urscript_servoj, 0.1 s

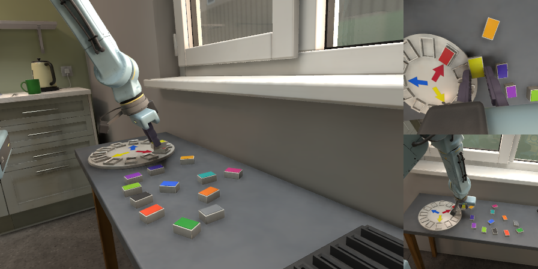R joints 42 44 15 113 1 8 -37, 532 -246 68, 35 -1 -94, -2 -100 0, 23. Torso joints 514. Camera 299 -921 245, 48 85 -24, 86 -51 -7
servoj([0.7329, 0.7651, 0.2573, 1.9661, 0.0172, 0.1404, -0.6380])
rq_move(173)
set_torso([0.514])

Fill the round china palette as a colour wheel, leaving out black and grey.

servoj([0.7770, 0.7136, 0.3136, 2.1503, 0.0180, 0.0103, -0.6443])
rq_move(186)
